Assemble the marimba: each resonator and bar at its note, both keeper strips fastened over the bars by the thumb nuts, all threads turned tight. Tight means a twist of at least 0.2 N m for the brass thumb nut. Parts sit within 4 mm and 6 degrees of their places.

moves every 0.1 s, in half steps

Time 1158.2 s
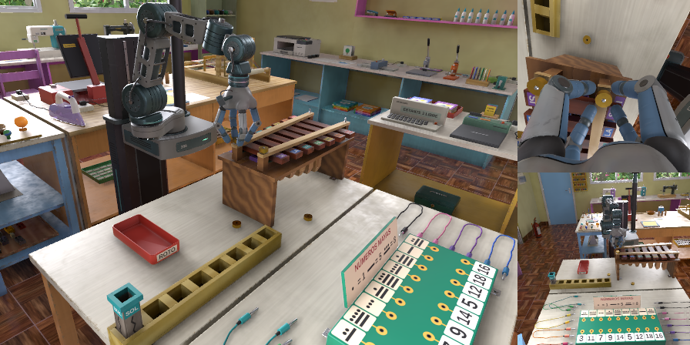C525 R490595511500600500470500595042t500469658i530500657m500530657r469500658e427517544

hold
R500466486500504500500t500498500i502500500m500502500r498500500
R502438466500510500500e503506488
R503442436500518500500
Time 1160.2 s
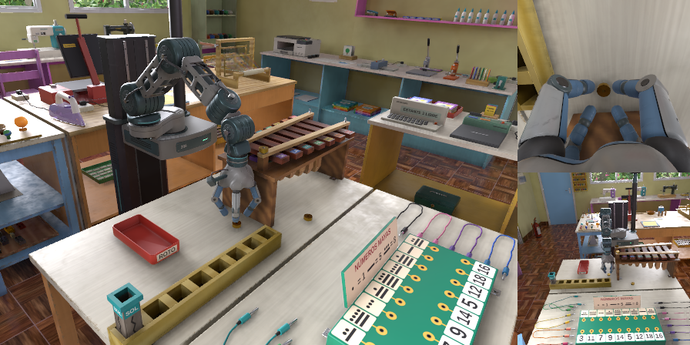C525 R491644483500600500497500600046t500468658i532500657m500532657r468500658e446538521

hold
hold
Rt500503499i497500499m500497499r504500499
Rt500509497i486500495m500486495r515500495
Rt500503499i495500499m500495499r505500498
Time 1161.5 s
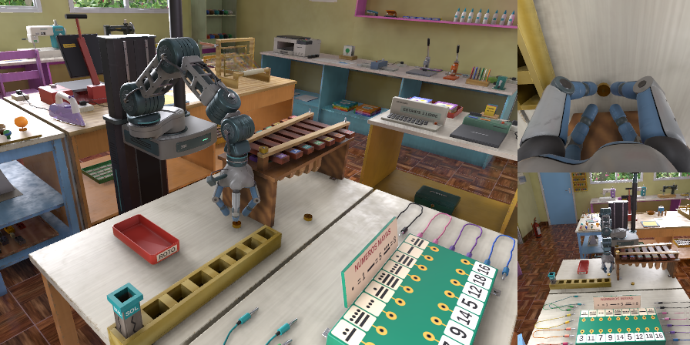C525 R491644483500600500497500600037t500472658i528500657m500528657r472500657e446538521

R500514500
R501530498
R501540498
R501538498
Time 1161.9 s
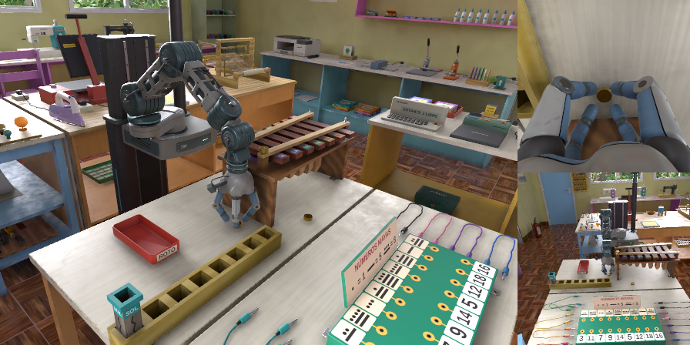C525 R492650482500600500497500600037t500472658i528500657m500528657r472500657e447541520

R499532502
R500524500
R498514499
R498504496
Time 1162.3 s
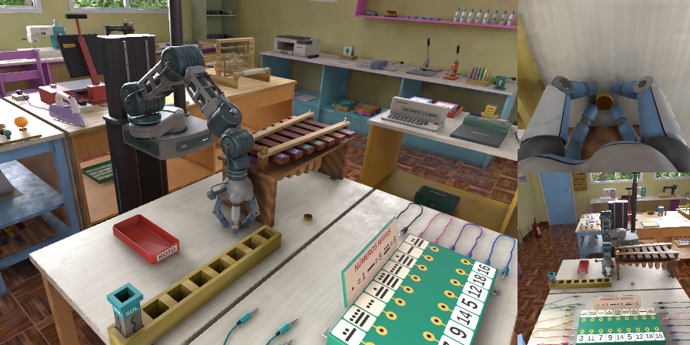C525 R491655482500600500497500600037t500472658i528500657m500528657r472500657e449543518

R491500492
R489500488
R497500498
R510500511
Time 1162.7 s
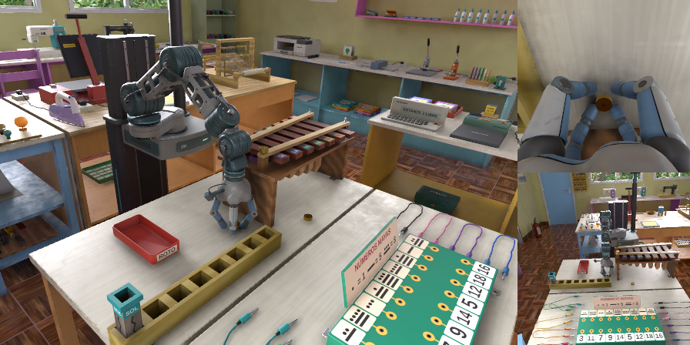C525 R490655481500600500497500600038t500472658i528500657m500529657r472500657e448543518

R513500513
hold
hold
hold
hold
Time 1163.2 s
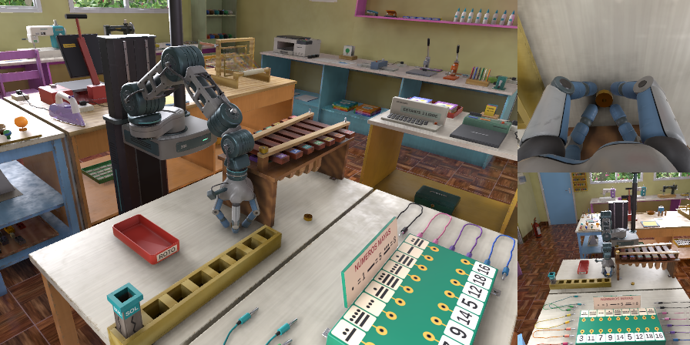C525 R492655482500600500497500600038t500472658i528500657m500529657r472500657e449543518

Rt500505500i495500500m500495500r504500500
hold
Rt500506500i495500500m500495500r504500500
Rt500506500i495500500m500495500r504500500
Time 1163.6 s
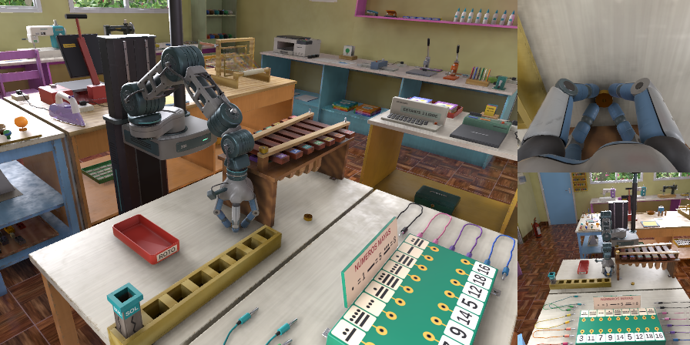C525 R492655482500600500497500600027t500478658i524500658m500524657r476500657e449543518

Rt500506500i495500500m500495500r504500500
Rt500501500i495500500m500498500r504500500
Ri500500499m500500499r505500500
Rt500506497i494500497m500493497r504500498
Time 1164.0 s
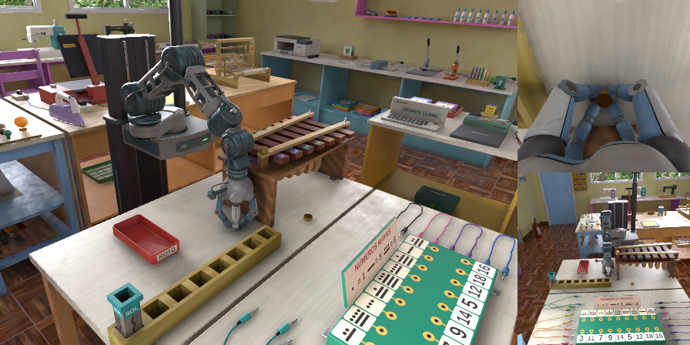C525 R492654482500600500497500600025t500479658i522500658m500523658r479500658e449543518

Rt500512495i485500493m500484493r512500494
Rt500516492i477500488m500477488r519500489
Rt500513494i482500491m500481491r515500492
hold
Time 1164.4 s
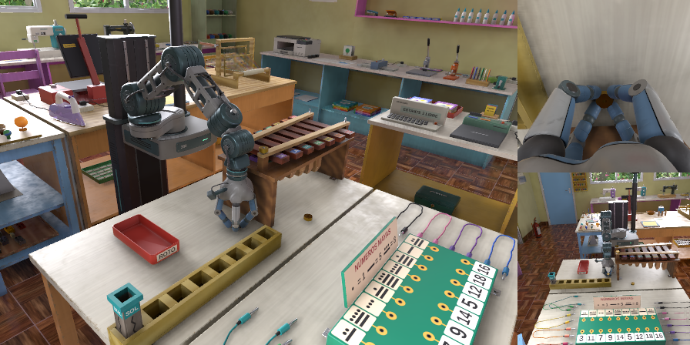C525 R492655482500600500497500600021t500481657i521500657m500521657r480500657e449543518

hold
R500470500
R500436500
R501406503t500513494i481500491m500481491r516500492
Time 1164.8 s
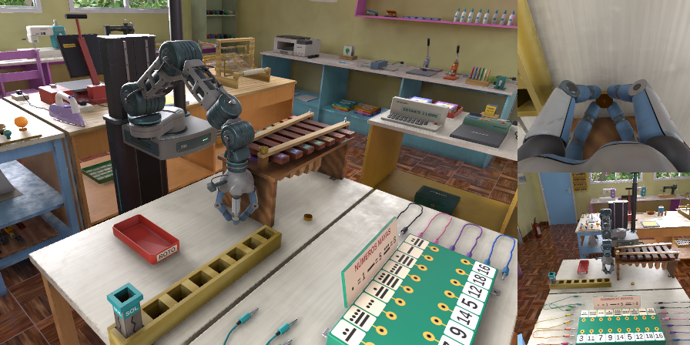C525 R492646482500600500497500600021t500481657i521500657m500521657r480500657e447540520

R502394504500498500500i480500490m500480490r517500491
R502386504t500515492i478500488m500477488r519500489e470462526
R502384504t500517492i476500487m500475487r522500488
R501384503
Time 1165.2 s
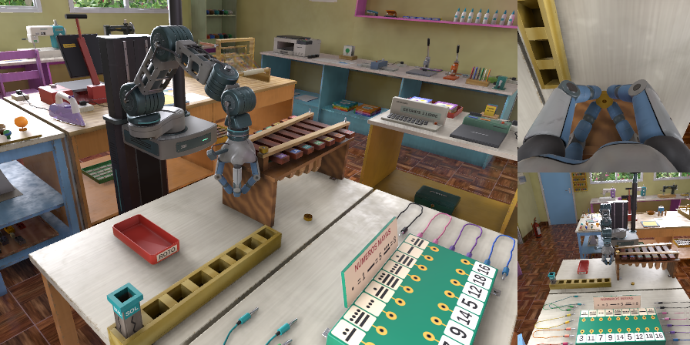C525 R492622483501600499496501600021t500481657i520500657m500521657r480500656e441531526

R502386504502498501500
R506386509r521500488
R509388515502496501500
R518392528500492500500
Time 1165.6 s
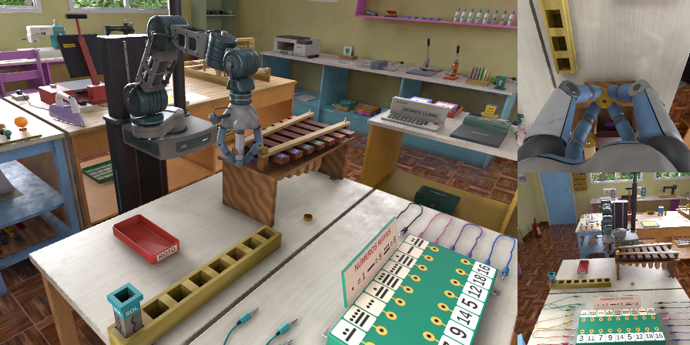C525 R493598486501600500493500600021t500481658i520500657m500521657r480500656e438525530

R526404542499486502500
R539436567501478503500
R551468588502474501500
R556490599500472500500
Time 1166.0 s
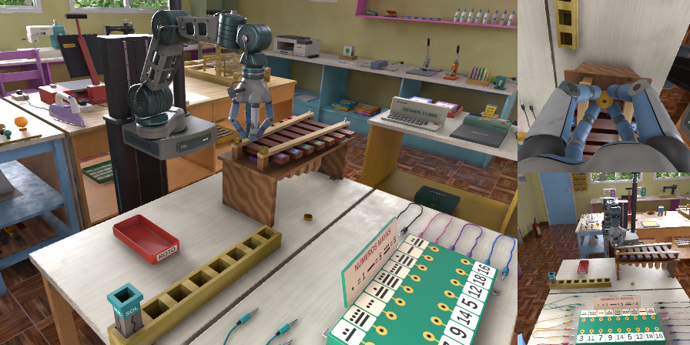C525 R502587501500600500478500598021t500481658i520500657m500521657r480500656e439521537

R557498602500470500500
R558502600502470501500
R558502600502470501500e527504524
R556502599500470500500e529508525
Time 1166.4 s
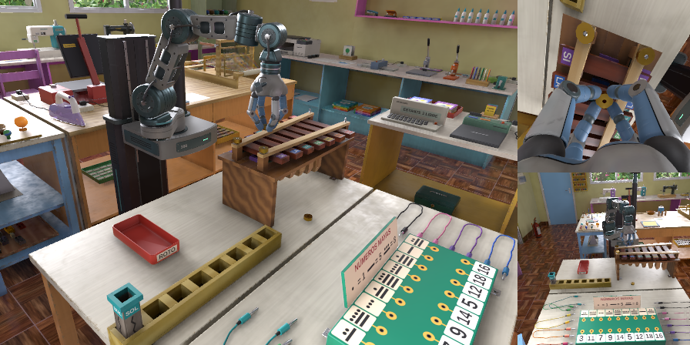C525 R514587522500600500457500590021t500481658i520500657m500521657r480500656e444520544

R553500599501470498500
R556500599501470498500
R558502600500470500500
R557502602500470500500
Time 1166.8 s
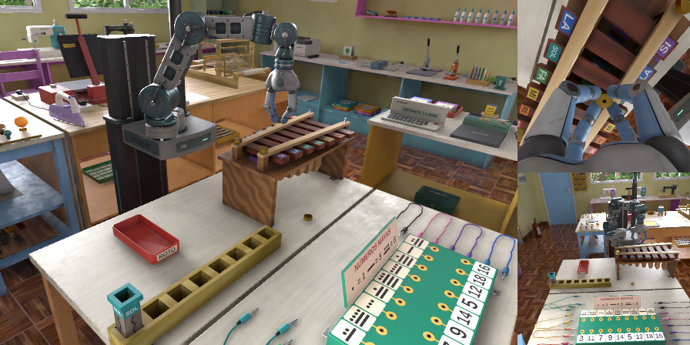C525 R525587543500600499438500579021t500481658i520500657m500521657r480500656e452521550

R556502599500470500500
R554500598500470500500
R556502599502470501500m501475486
R558502600501472498500
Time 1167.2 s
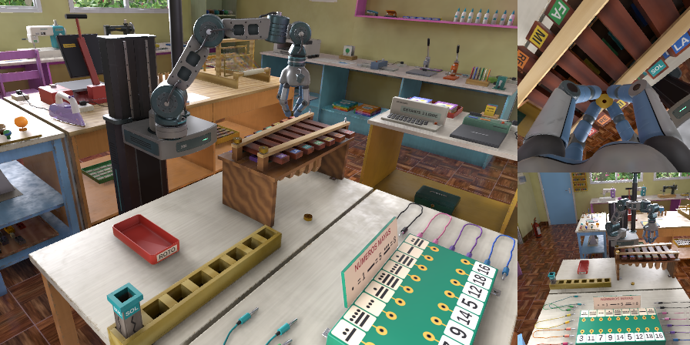C525 R537588564499600500423500563021t500481658i520500657m500521657r480500656e464523558

R556502599501472498500
R553500599501470498500m501475486
R556502599500470500500i476500486m501475486
R558502600500470500500m501475486e569534552
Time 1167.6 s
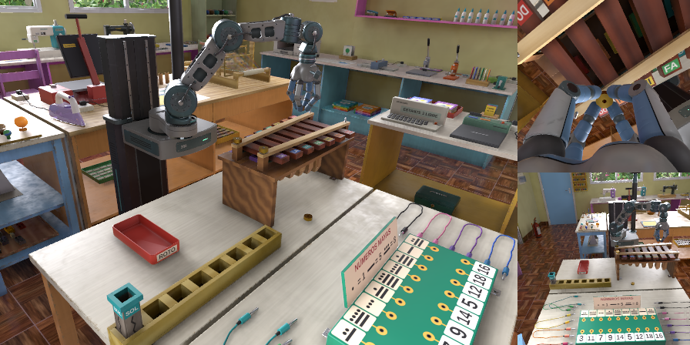C525 R549588585500600500411500545021t500481658i520500657m500521657r480500656e477527568

R556502599500472500500m501475486e570544553
R547502586501474498500m501475486e559542549
R538502568501480498500m501475486e547530546
R521500539501488498500m502475486
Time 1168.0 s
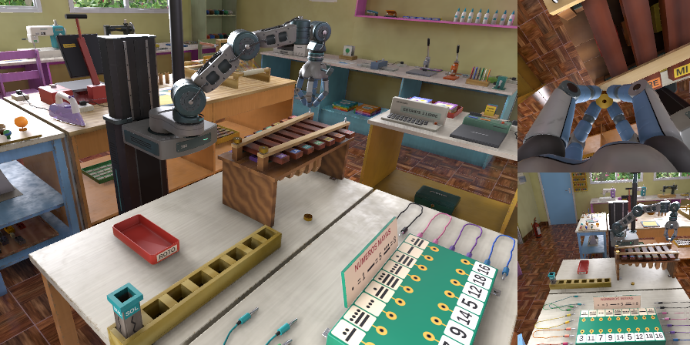C525 R558588602500600500404500530021t500481658i520500657m500521657r480500656e490535579

R508498514m502475486
Rm502475486
Rm502475486
R500500500m502475486
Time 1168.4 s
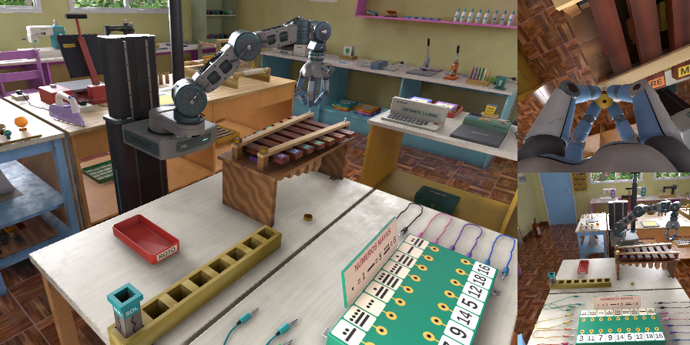C525 R559588603500600500404500529021t500481658i520500657m500521657r480500656e491536580

R500504500m502475486
R498510499m502475486
R498518499m502475486
R498520499m502475486
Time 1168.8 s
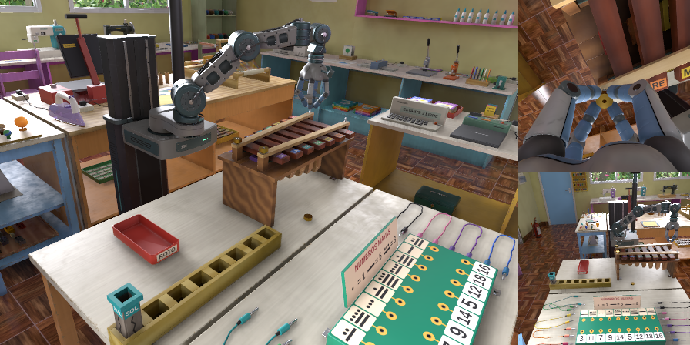C525 R558591603500600500404500529021t500481658i520500657m500521657r480500656e491536580

R500516500m502475486
R499508502m502475486
Rm502475486
Rm502475486
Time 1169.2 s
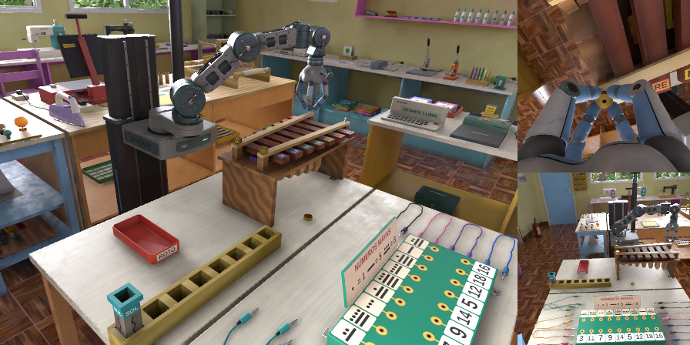C525 R558592603500600500404500529021t500481658i520500657m500521657r480500656e490537579

Rm502475486
Rt500516492i476500487m502476487r521500489e502490504
R501504498i477500487m502476487r520500489
R500508500t500515492m502477487
R500510500i478500488m502477488r519500490
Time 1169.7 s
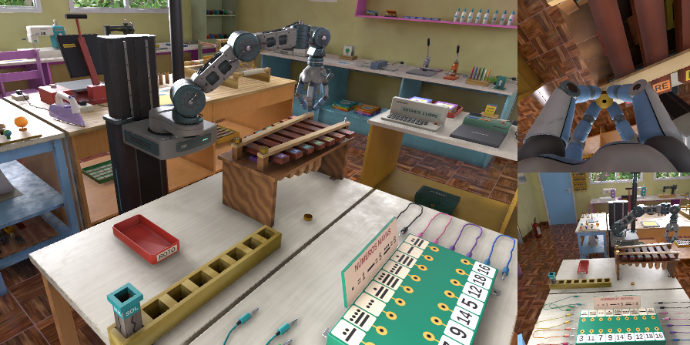C525 R558593603500600500404500529021t500481657i520500657m500521657r480500656e490536579

R500508500499508502500m502477488
R500504500499544502500m502477488
R500502500500582500500t500514493m502478488
R498500499501602498500m502478488
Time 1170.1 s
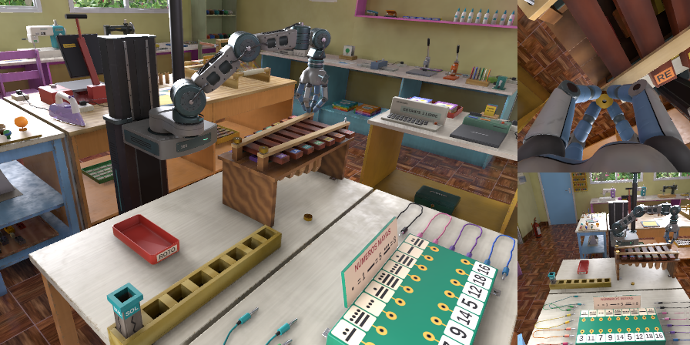C525 R558594603500600500417500556021t500481657i520500657m500521657r480500656e491537580

R498500499500608500500m502478488e500504504
R500500500500608500500m502478488
R502500501500606500500m502478488
R500500500500606500500m502478488
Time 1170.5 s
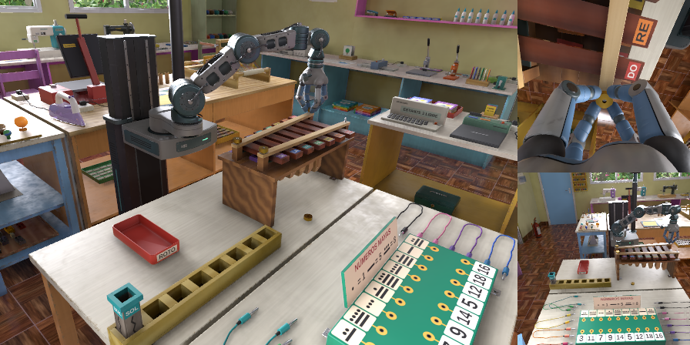C525 R558594603500600500481500598021t500481657i520500657m500521657r480500656e491539582

R500500500499606502500m502478488
R500500500499606502500m502478488
R502500501500608500500m502478488
R502500501498608499500m503478488
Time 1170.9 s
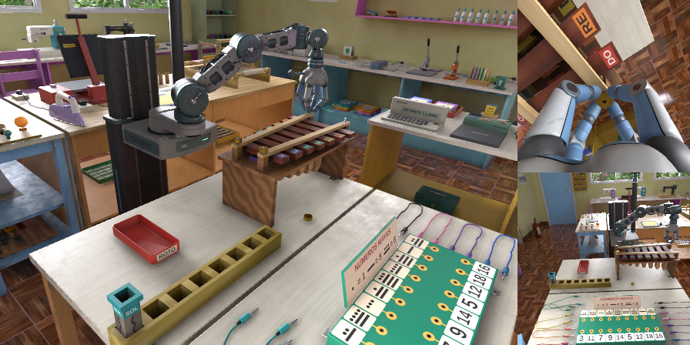C525 R558594603500600501556500583021t500481657i520500657m500521657r480500656e492539586

R502500501498606499500m503478488r518500490
R502500501500606500500m503478488
R502500501500606500500m503478488
R503500499500606500500m503478488
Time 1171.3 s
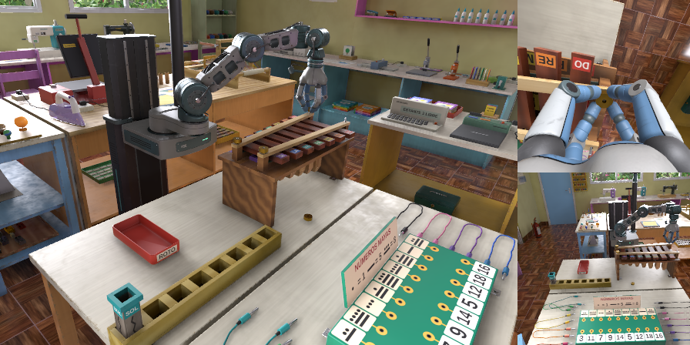C525 R558594603500600501598500520021t500481657i520500657m500521657r480500656e495539590

R502500501497606501500i479500489m503478489
R503500499499608502500m503478489e514496518
R502502501500608500500m503478489e504502505
R503500499498606499500t501515493m503478489r519500490e501502503
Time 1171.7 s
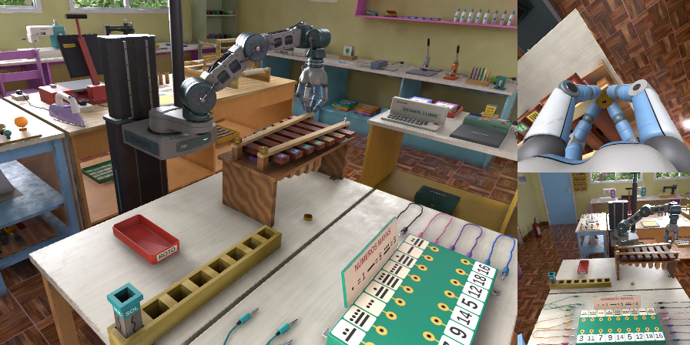C525 R558595603500600500583501445021t500481657i520500657m500521657r480500657e497538593

R503500499498606499500m503478488e501500503
R503500499500608500500m503478488e499500497
R501500498500608500500m503478488e498502496
R501498498500606500500m503478488e500500500
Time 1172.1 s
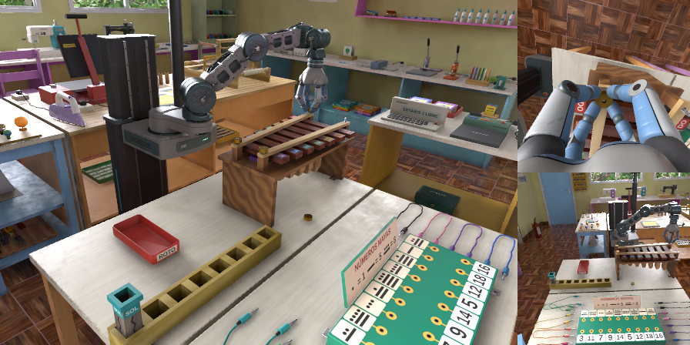C525 R558595603500600500520500402021t500481658i520500657m500521657r480500657e497538593

R501498498500606500500m503478488e502498501
R501498498499606497500m503478488e501500503
R501498498498608499500m503478488e497500498
R501498498500608500500m503478488e498498496
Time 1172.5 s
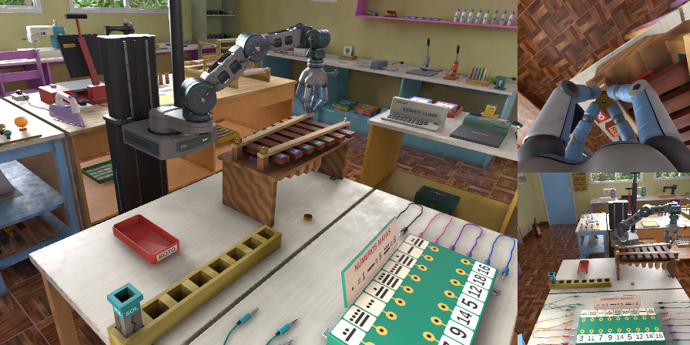C525 R558595603500600500446500416021t500481658i520500657m500521657r480500657e497538594

R501498498500600500500m503478488e498498496
R501498498500564500500m503478488
R501496498501526498500t501514493m503478488
Rt501514493m503478488
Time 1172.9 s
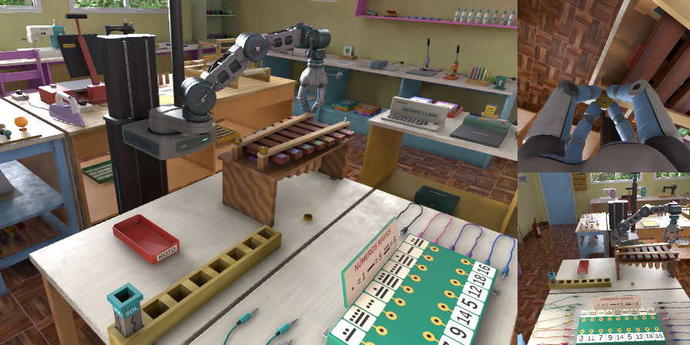C525 R558595603500600500413500451021t500481657i520500657m500521657r480500657e497538593

Rt501514493m503478488
Rm503478488
R499498497500496500500t500507497i489500495m502488495r510500495
R498498499500492500500t500499500i499500500m500499500r499500500
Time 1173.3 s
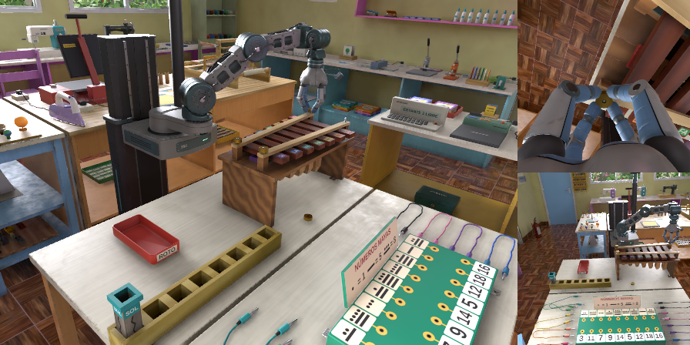C525 R558595603500600500413500451022t500481658i520500657m500521658r479500657e497539593

R498498499500466500500t500498500i502500500m500502500r498500500
R498500499500424500500t500496500i504500500m500504500r496500500
R500500500500396500500t500493499i506500499m500506499r494500500
R500500500500386500500r494500500
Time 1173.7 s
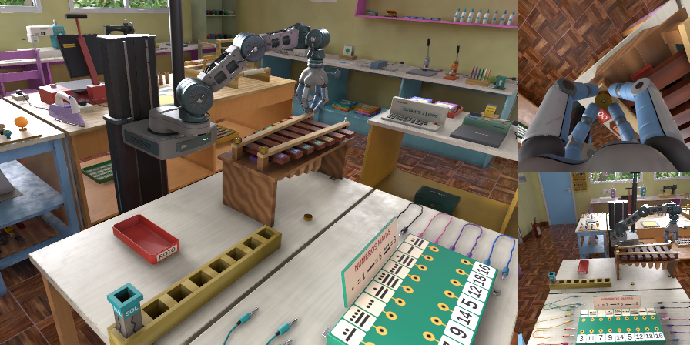C525 R558595603500600500453500412033t500474657i525500657m500526657r474500657e495538590

R500500500500386500500t500497500i503500500m500502500r497500500
R498498499501386498500
R498498499503386499500r501500500
R500498500502386501500
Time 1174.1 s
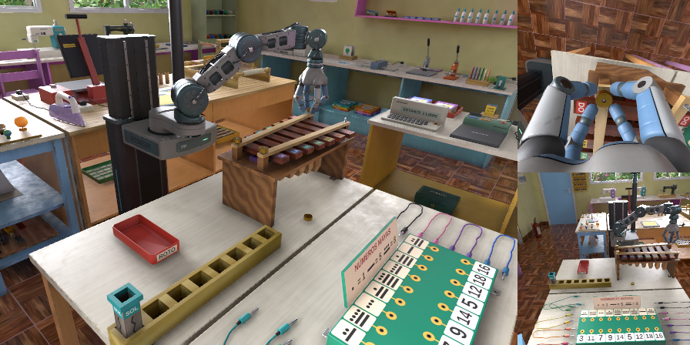C525 R558595603500600500534500406035t500473658i527500657m500527658r473500657e492538586

R502500501500386500500
R501500498500386500500
R499498497502388501500
R501496498502388501500
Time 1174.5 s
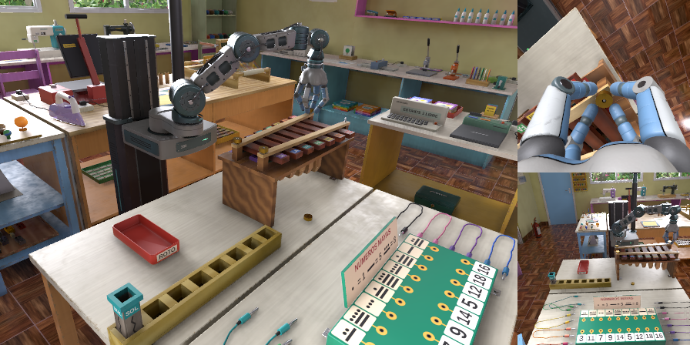C525 R558595603500600500593500462035t500473658i527500657m500527658r473500657e490538582

R502498501500386500500
R500498500501386498500
R500498500500386500500
R500500500500386500500
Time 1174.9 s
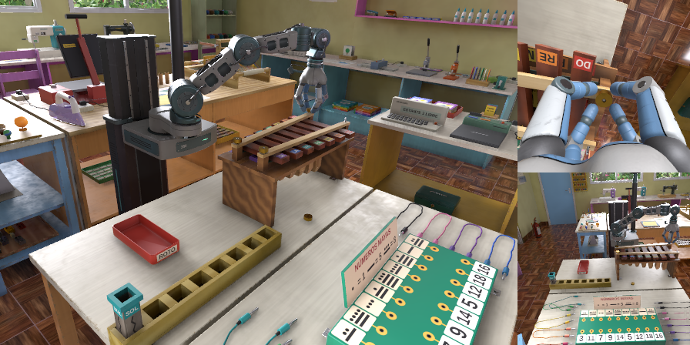C525 R558594603500600500590500543035t500473658i527500657m500527658r473500657e491539578

R502502501500386500500e501490498
R499502502502386501500
R497500501500386500500
R501500498500386500500e500504500
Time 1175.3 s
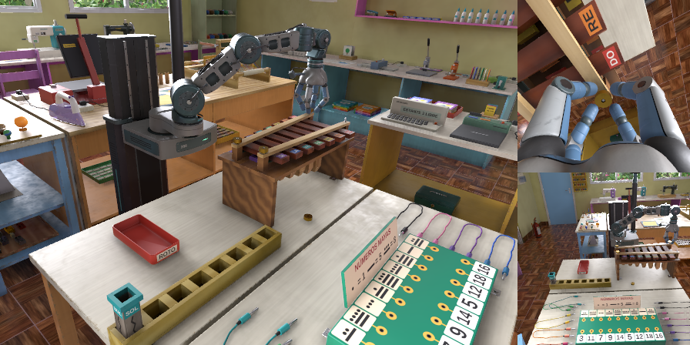C525 R558595603500600500528500596035t500473658i527500657m500527658r473500657e492538577

R501500498500388500500
R498498503500386500500e498502503
R500498500500386500500e493506507
R498500499500386500500e492508509
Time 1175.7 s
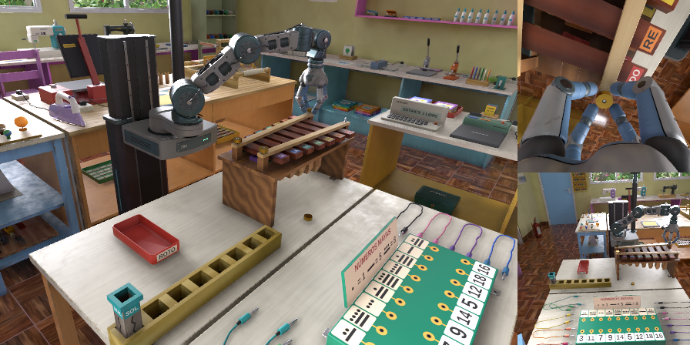C525 R558595603500600500449500586035t500473658i527500657m500527658r473500657e491538578

R499498502500386500500
R502498501500384500500
R501498498500386500500
R498500499500386500500
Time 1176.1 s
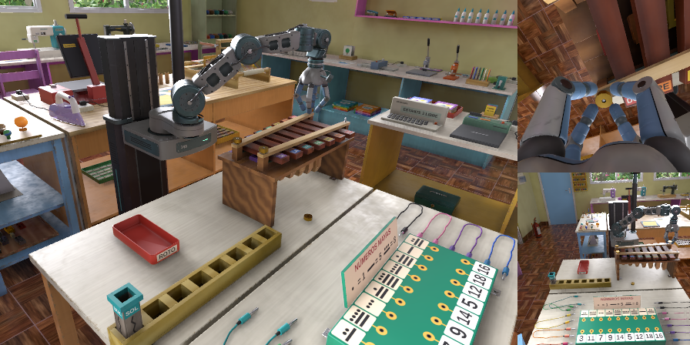C525 R558595603500600500402500519035t500473658i527500657m500527658r473500657e493539577

R500500500500412500500
R500502500500456500500
hold
hold
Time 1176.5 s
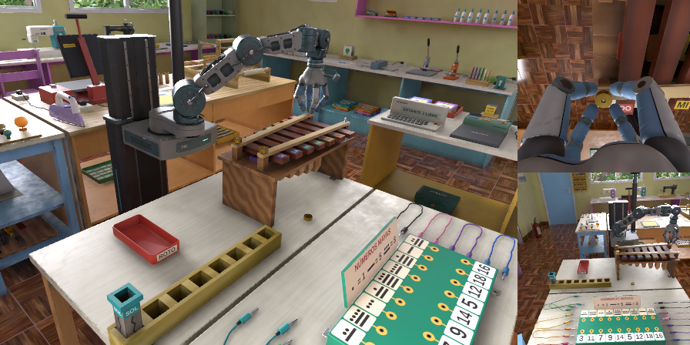C525 R558595603500600499401500489035t500473658i527500657m500527658r473500657e494539576

R500500500
Rt500505500i495500500m500495500r504500501
R500500500500504500500
R500500500500516500500t500505500i495500500m500494500r504500500
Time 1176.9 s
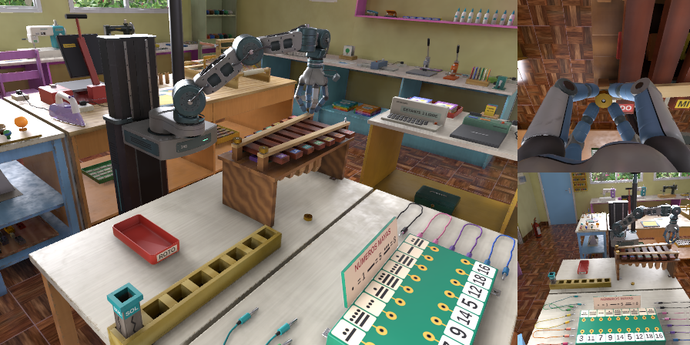C525 R558595603500600499400500492027t500477658i523500657m500523658r476500658e494539577

R500500500500554500500t500505500i495500500m500494500r506500500
R500498500501592498500t500506500i495500500m500497500r506500500
R500498500501610498500t500501500i495500500m500500499r501500500
R500500500500614500500t500505497i492500496m500490495r508500496
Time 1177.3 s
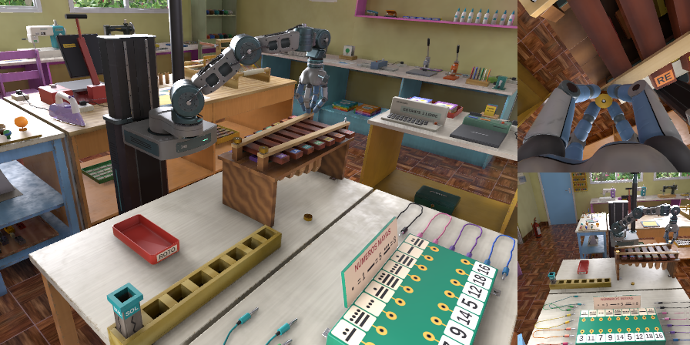C525 R558595603500600500416500554024t500479658i521500658m500522658r478500659e492539577

R500500500500614500500t500511494i485500492m500482491r516500491
R500498500500614500500t500515492i479500488m500476488r522500488
R500498500500614500500
R500498500500614500500t500513493
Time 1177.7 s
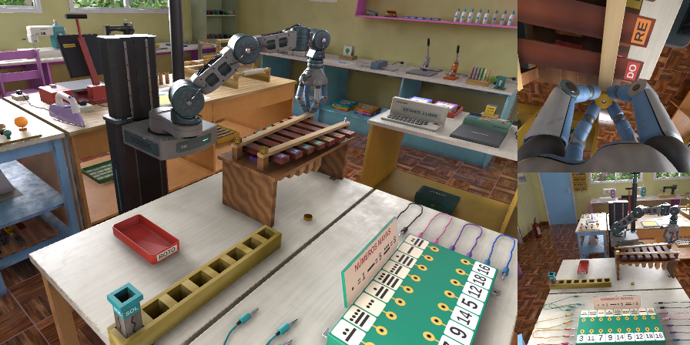C525 R558595603500600500484500599021t500481657i520500657m500520657r480500657e491539579

R500496500500614500500e503516499
R502498501500614500500
R500496500500614500500
R500496500500614500500
